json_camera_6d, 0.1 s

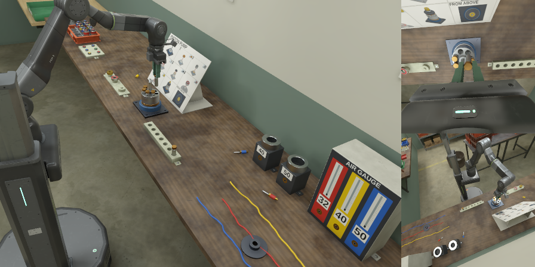R -213 -288 1586, -8 81 58, 54 53 -66, 19. Base. Camera 911, 8 -81 -58
{"arm": {"position": [-0.213, -0.288, 1.586], "rotation": [0.839, -0.262, 0.478, 0.539, 0.526, -0.658], "gripper": 0.019}, "base": [0.000, 0.000, 0.000]}

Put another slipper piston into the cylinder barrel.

{"arm": {"position": [-0.212, -0.286, 1.587], "rotation": [0.839, -0.262, 0.478, 0.539, 0.526, -0.658], "gripper": 0.000}, "base": [0.000, 0.000, 0.000]}
